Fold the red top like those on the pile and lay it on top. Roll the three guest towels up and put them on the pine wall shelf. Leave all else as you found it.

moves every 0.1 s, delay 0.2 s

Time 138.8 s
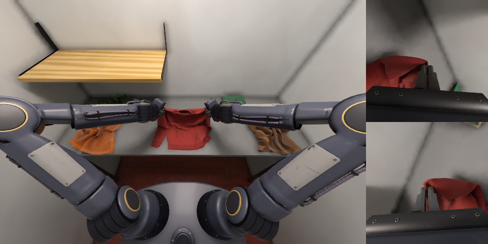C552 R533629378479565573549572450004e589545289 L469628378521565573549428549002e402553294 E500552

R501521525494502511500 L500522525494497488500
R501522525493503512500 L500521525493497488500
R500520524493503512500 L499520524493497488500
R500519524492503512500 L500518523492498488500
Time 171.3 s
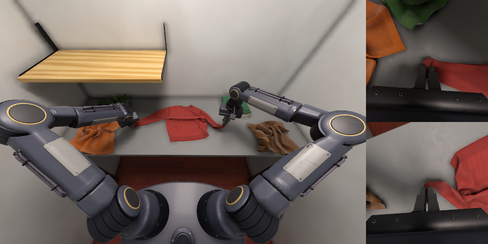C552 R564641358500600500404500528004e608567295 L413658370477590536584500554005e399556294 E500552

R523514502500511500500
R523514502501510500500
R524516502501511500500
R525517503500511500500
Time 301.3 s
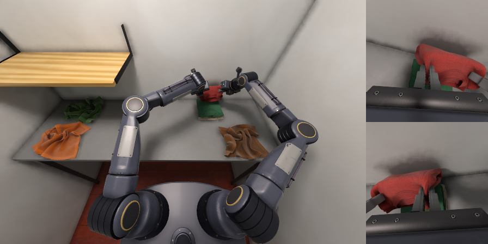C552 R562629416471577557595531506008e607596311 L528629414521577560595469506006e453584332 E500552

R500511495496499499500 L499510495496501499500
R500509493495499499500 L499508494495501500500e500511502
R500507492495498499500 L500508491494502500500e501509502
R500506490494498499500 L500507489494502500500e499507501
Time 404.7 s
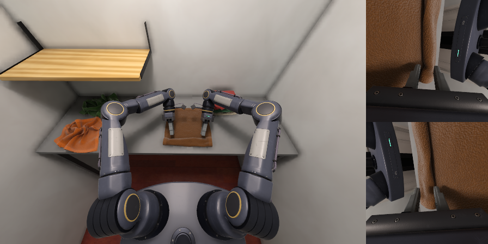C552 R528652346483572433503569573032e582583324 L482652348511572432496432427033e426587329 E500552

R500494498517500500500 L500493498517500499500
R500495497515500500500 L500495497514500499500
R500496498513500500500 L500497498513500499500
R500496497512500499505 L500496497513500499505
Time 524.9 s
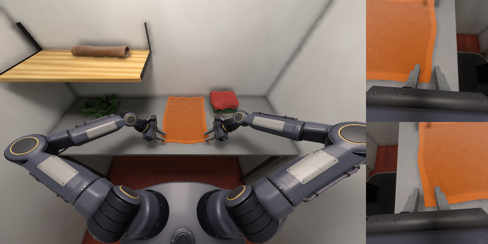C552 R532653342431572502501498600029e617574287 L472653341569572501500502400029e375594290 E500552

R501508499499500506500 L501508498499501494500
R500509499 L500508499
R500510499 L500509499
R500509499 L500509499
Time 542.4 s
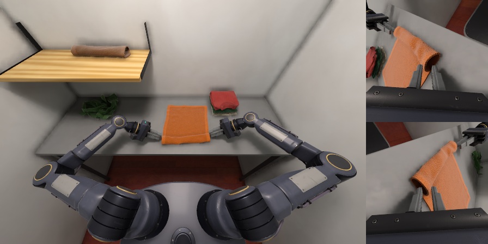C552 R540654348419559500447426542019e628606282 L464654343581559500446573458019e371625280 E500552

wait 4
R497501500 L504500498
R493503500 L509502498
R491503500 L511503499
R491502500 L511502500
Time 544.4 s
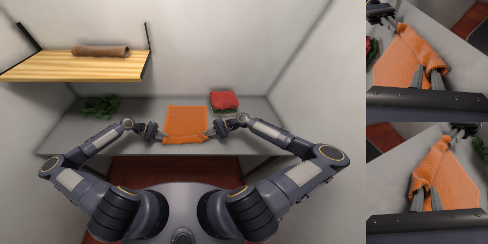C552 R532656350419559500461445574005e624601289 L474657344581559499457558430005e373622287 E500552

R500500499492506500500 L499500500494495500500
R500500499
R500500499500500499495
L500499499
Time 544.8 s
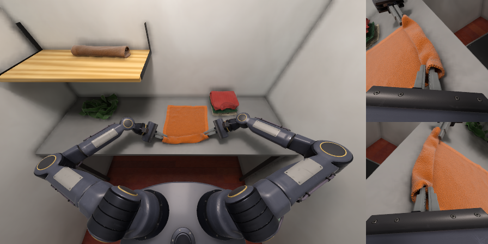C552 R532657350419558500469457585005e624598290 L473657344581559500464550421005e372620287 E500552

R500499499500500500500
hold
hold
hold
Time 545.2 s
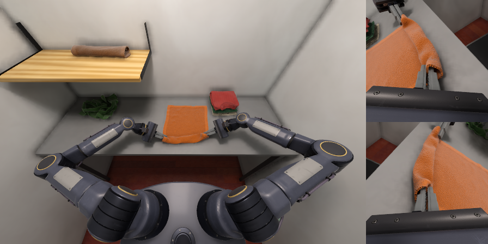C552 R532657350419559500469457585003e624598290 L473657344581559500464550421003e372620287 E500552

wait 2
R500495498495504503500 L500495498493496497500
R501491497490507506500 L499490498486491494500
R501488496486509508500 L499487498482488492500
R501489497485509508500 L499488498481488492500
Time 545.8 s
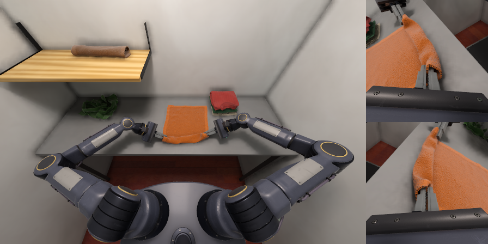C552 R532655349416554500476463590003e624598288 L473655343584555499472541413003e372620286 E500552

R500491497484510506500 L499490498480488494500
R500493497482510505500 L499493498478487495500
R500494497480511504500 L500494498476487496500e499494499
R501496498479511503500 L500496499475487497500e500494501
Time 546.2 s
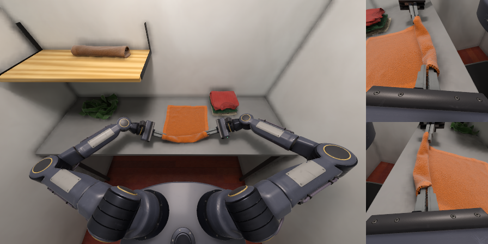C552 R532652348412548500490481598003e625598287 L473652343588548500489520403003e371618284 E500552

R500497498478511503500 L500497500475487498500
R500497498477511503500 L499497499474487498500
R500498498476512502500 L499497499473487498500
R500497498475512502500 L500498499472486498500
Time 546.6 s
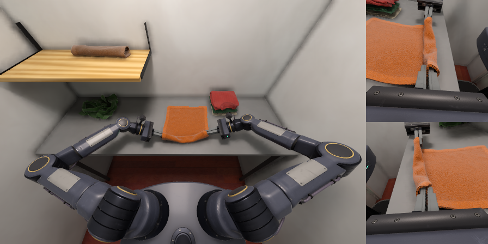C552 R533650348410544500506512599003e625595287 L473650343589545500508484402003e370614283 E500552

R500498498473513502500 L500498499471486498500
R500498498471513502500 L500498498469486498500
R500498498471513501500 L500497499469486498500
R500497499470514501500 L500497499468485498500
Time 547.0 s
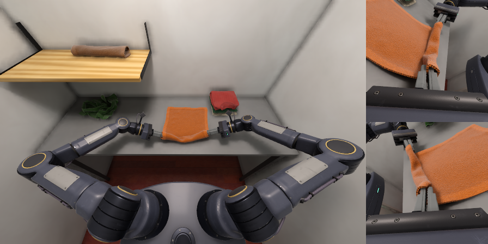C552 R533650347409542500522548585003e623590288 L473650343591542500525446420003e371608284 E500552

R500498498468514502500 L500498499467485498500
R500498498467514502500 L500499499466485498500
R500498499466515501500 L500499500465485499500e504485505
R500498499464516501500 L500498499463485499500
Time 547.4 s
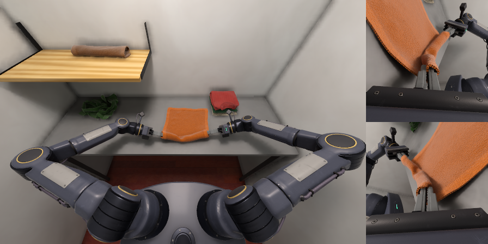C552 R533649347408539500534579550003e620584290 L473649343592540500536416459003e372600286 E500552

R500499498463515501500 L500498499463485499500
R501499498461516501500 L500498499462484499500
R500498499461516501500e491488506 L500499499461484499500
R500498499460517501500 L499499499460483499500
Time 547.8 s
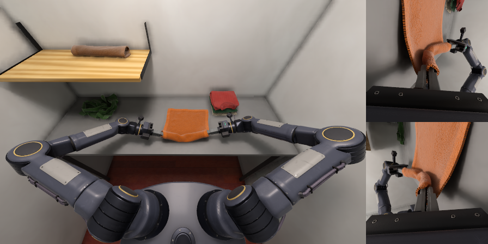C552 R533649347408538500538592488003e616578292 L473649343592538500537410522003e374593288 E500552

R500499499457518501500 L500499499458483500500
R500499498457517500500 L500499499458483500500
R500499499456518500500 L500499499457483500500e511482508
R500499499457518500500 L500499499459483500500
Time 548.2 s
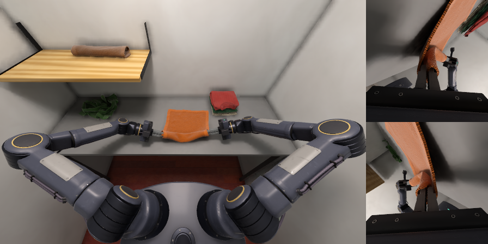C552 R533649347407538500527566430003e612573295 L473649343593537500524441577003e378584291 E500552

R500500499472511500500 L500499499473489500500
R500500499488505500500
hold
L500500499500500500500
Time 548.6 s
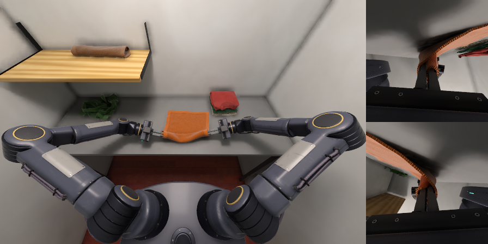C552 R533649347407538500516539409003e608569297 L473648343593537500513468594003e381579293 E500552

hold
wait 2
R500499498487505501500 L499499499482493500500
R501499497474510501500 L499499499465486499500
R501499497469512501500 L499498500457483499500
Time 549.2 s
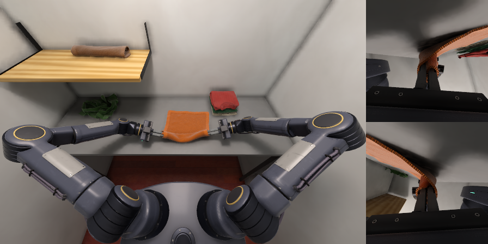C552 R533649347407537500513534407003e608569297 L473649343593537500510476597003e382579293 E500552

R501499498469512501500 L500499500458483500500
R501499498470512501500 L500499499459484500500e511488506
R501499498471512500500 L500499499460484500500
R500499497472511500500 L499499499461484500500
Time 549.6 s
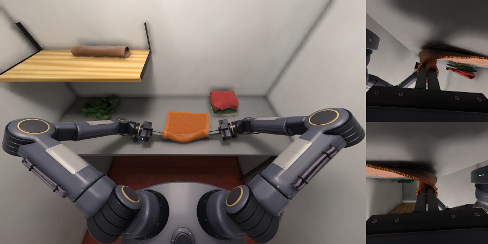C552 R533649346407536500496491401003e604566299 L472648343593536500487535593003e387572296 E500552

R500499498472511500500 L500499499461485500500
R501499498473510501500 L500499499462486500500
R501499498474510500500 L500499500463486500500
R500499499474510500500 L500499500464486500500
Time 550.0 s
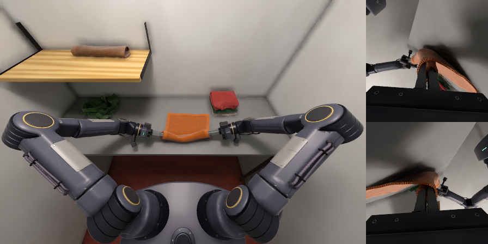C552 R533648345407536500483458411003e601564301 L472648343593536500472573562003e392568299 E500552

R500499499474510500500e496498503 L500500500465486500500e508495505
R500499499476509500500 L500500500466486500500
R500500499476509500500 L499500500466486500500
R500501499476510499500 L500500500466485500500
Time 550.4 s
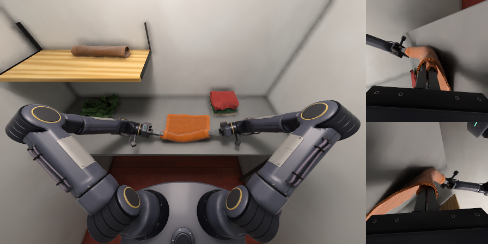C552 R533648345407536500473429435003e599563302 L472648343593536500464593513003e396565301 E500552

R500502499477511498500 L500501500466483501500
R500502500479511497500 L501502500469481502500
R500503500482511496500 L501504499473480503500
R500504499486509495500 L501505499479482504500
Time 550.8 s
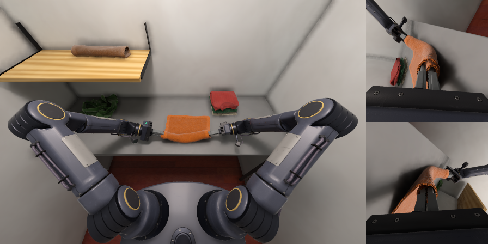C552 R533649345408538502463412470003e596561302 L472649344592538505468584455003e400561301 E500552

R500505499490507495500 L500505499484485504500
R500506499492506495500 L500506499487487504500
R500507499492506495500 L500507499488487504500
R499507499493506494500 L500508499490487505500
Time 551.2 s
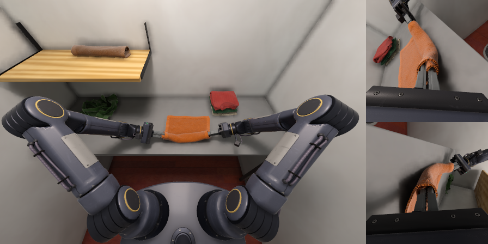C552 R534651345410544505456411488003e593558302 L472651344588544514476569432003e403557300 E500552

R500508499495506493500 L500509499491488506500
R499509498496505492500 L501510498493489507500
R500509498497503492500 L501509498495490507500
R500506499 L500506498497494505500
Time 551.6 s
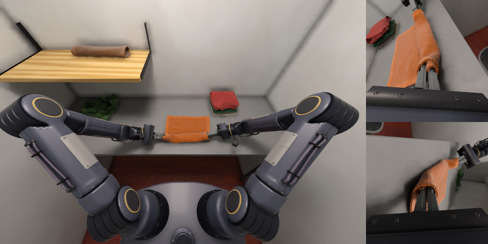C552 R533655345416553508446416501003e590556302 L473656344581555523486556418003e405555299 E500552

R500502499500501498500
hold
hold
hold
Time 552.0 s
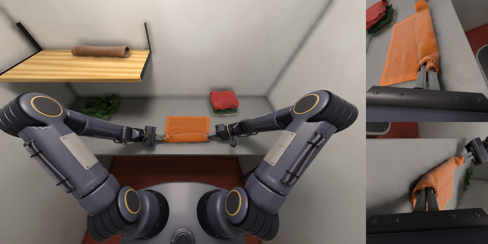C552 R533657345419557509443418503003e589555302 L473657344577559526488553416003e405554298 E500552

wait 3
R500499500500500500510 L500500499500499500510
R500499499500500500506 L500500499500500500506
hold
hold
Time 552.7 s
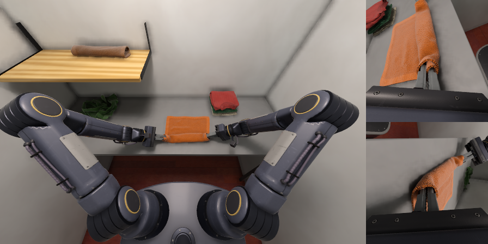C552 R533657345418557509443418502003e589555302 L473657344577559526488553416010e405554298 E500552

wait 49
L500499499
hold
R500499500
L501499499
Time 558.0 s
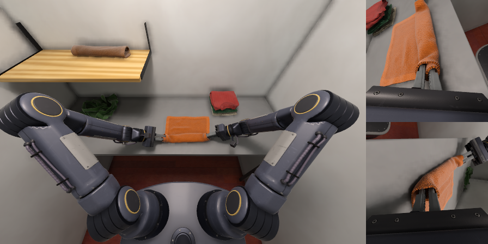C552 R533657345419557509443418502007e589555302 L472657344577559526488553416008e405554298 E500552

R501498499 L499498499
R503498498 L497498499
R507497498501499500500 L493498499501501501500
R510497498502498500500 L490497499502502501500
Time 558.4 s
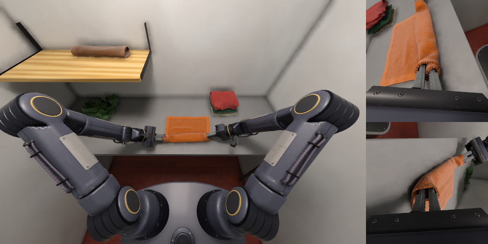C552 R534656345419557509443418502007e589554302 L472657343577559526488553416008e406553298 E500552

R515496498503498500500 L485496498503503501500
R518496498503498499500 L481496498503503501500e495497491
R520495498503497499500 L479495498503504501500e495497491
R521495498503497499500 L479495497503504501500
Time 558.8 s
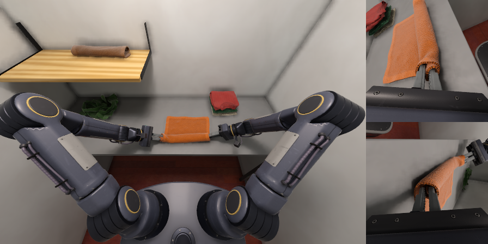C552 R540655345419557508442418497007e591554300 L465655343577559525483556419008e405552295 E500552

R517496498503497500500 L483496497503503501500
R508498498
L498499499500501500500
hold
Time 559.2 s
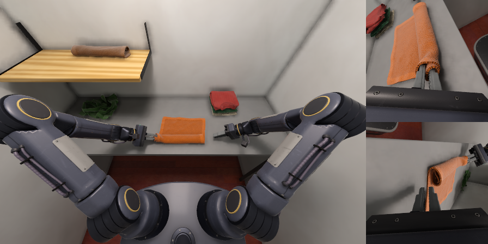C552 R546654344418557508442419493007e592553298 L460654342577559524480558421008e404551292 E500552

hold
R500499499502499500493
R499498499512491499500
R498498500523482498500
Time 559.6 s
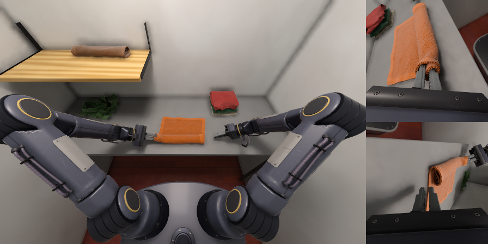C552 R546654344418557508442419492007e592553298 L460654342577559523480558421008e404551293 E500552

R498497500529477498500
R498497500531476498500
R498497500532476498500
R498498500532476498514
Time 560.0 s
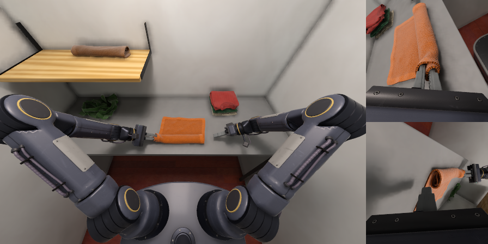C552 R545653344418557505451435442000e595554297 L460654342577559523480558421008e404551293 E500552

R498498499533475498500
R498498500533475498500e511506495
R498498500534475499500
R498499499535475499500
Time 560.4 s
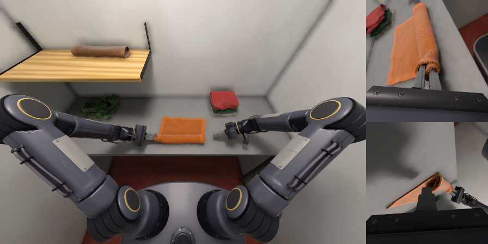C552 R544652345418558503473466410007e598556295 L460654342577559523480558421008e404551293 E500552

R497499499537474499500
R497499499537473499500
R498498499538472499500
R499498500540471499500
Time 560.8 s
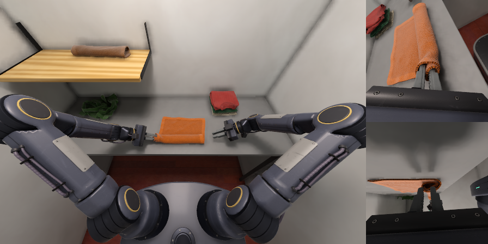C552 R543652345418557502509517402014e602559293 L460654342577559523480558421008e404551293 E500552

R499499499540471499500
R498499499540471498503
R498499499541471498500
R498498499541470499500
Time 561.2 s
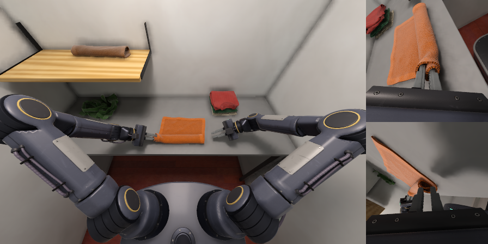C552 R542651345419558501548568444014e607562291 L460654342577559523480558421008e404551293 E500552

R498499500542469499500
R498499500542469499500e515516494
R498499499542470499500
R499499499541470499500
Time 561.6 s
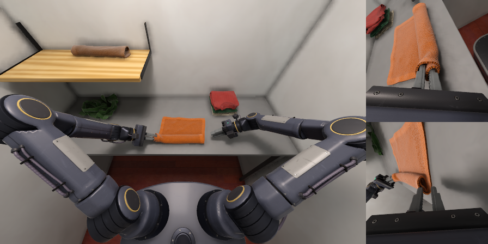C552 R542651345419559501558580514017e612567289 L460654342577559523480558421008e404551293 E500552

R498499499541470499500
R498499500540470499500
R497499499539470499500
R497499499539471499503
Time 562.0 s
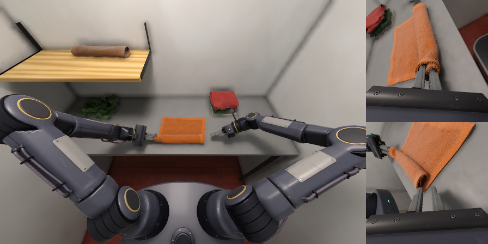C552 R541651345420560500540553575017e618574286 L460654342577559523480558421008e404551293 E500552

R497499499539471500500
R497499499537473500500
R497499500535474500500
R497499500534474499500
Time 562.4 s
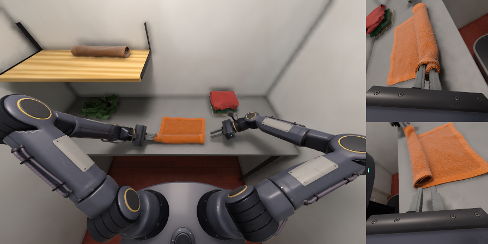C552 R540651345420560500508511599020e622581284 L460654342577559523480558421008e404551293 E500552

R497499500532476499500
R496500499531477500500
R494500499529478500500
R494500500528479500500
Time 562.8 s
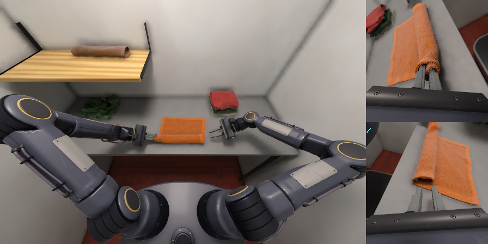C552 R539651345420560500473465590020e625589283 L460654342577559523480558421008e404551293 E500552

R492501500527480500500
R491503499525481501500
R488503499525481501500e502525504
R488503500524483501503
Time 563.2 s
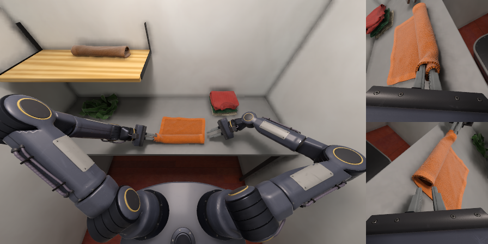C552 R535652345420560500450433555020e626597284 L460654342577559523480558421008e404551293 E500552

R488504500523484501500
R488504500521485501500
R492502500513490500500
hold
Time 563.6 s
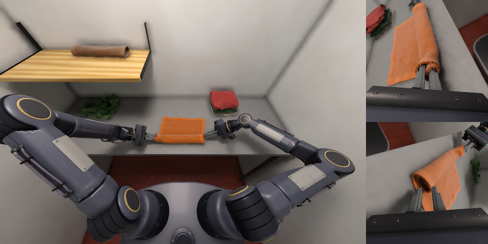C552 R530654346419559500443421520023e627606285 L460654342577559523480558421008e404551292 E500552

hold
hold
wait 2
R495500499
R491501498
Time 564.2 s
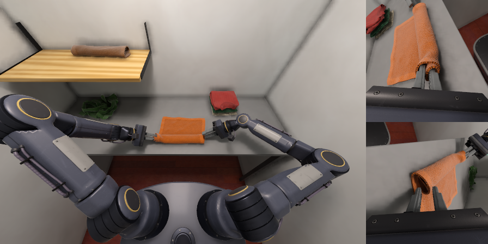C552 R530654346419559500442420517023e626607286 L460654342577559523480558421008e404551292 E500552

R489501498
R489501499
R488501499499501500500
R488501500498502500500
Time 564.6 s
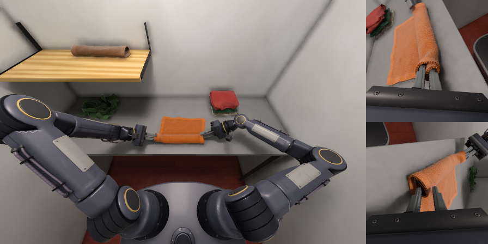C552 R526654346419559500442420517023e625607288 L460654342577559523480558421008e404551293 E500552

R489501500496503500500
R489501501494505500500
R490501501492506500500
R493501500490507500496
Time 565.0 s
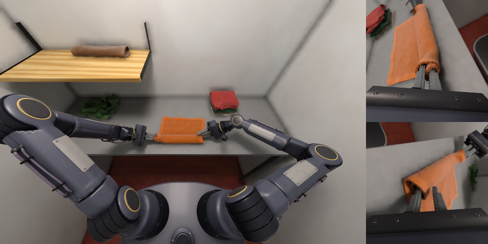C552 R521655346419559500443422524023e623606292 L460654342577559523480558421008e404551292 E500552

R497500500487510500500
R500500500483513500492
R501500499480515500500
R502500499478516500485
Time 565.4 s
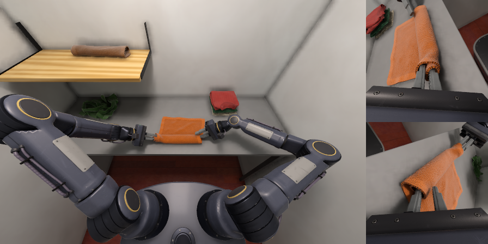C552 R520656346419559500448428546015e622602294 L460654342577559523480558421008e404551292 E500552

R502500499481514500500
R502500500486510500500
R501500499492506500500
hold
